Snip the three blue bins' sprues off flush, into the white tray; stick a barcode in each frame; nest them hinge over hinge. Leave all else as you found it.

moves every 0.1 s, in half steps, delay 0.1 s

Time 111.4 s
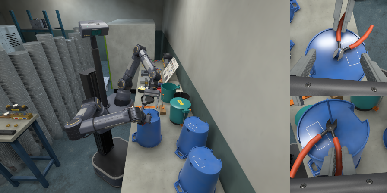C532 R506663433528572563592497462011e413632379 L511651451483576438403500526080e490577554

R493502504500510500500
R492500502499510498500
R494500502499508498500
R494500502498506501500
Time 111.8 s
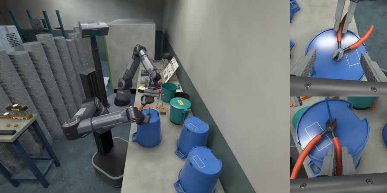C532 R505663433533572562590497456011e410632379 L511651451483576438403500526080e490577554

R497500503497504503500
hold
R499500502498500501500
hold
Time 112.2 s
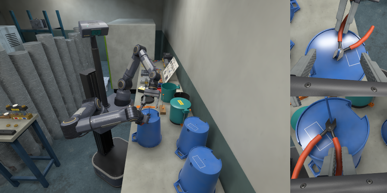C532 R505663433533573560588498453011e409630380 L511651451483576438403500526080e490577554

R499498502498500501500
hold
hold
hold
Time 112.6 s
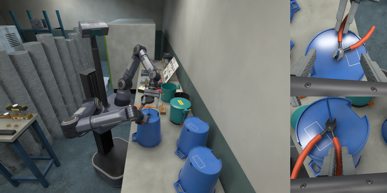C532 R505663433533573559588498453011e410630380 L511651451483576438403500526080e490577554

R499500502500500500513
hold
hold
hold
hold
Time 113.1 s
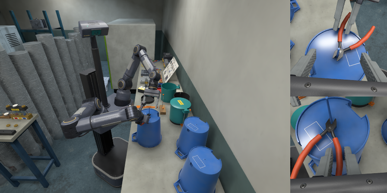C532 R505664433533573559588498453024e410630380 L511651451483576438403500526080e490577554

hold
R499492502
R499484502
R499478502500500500540
R496476501500502500540
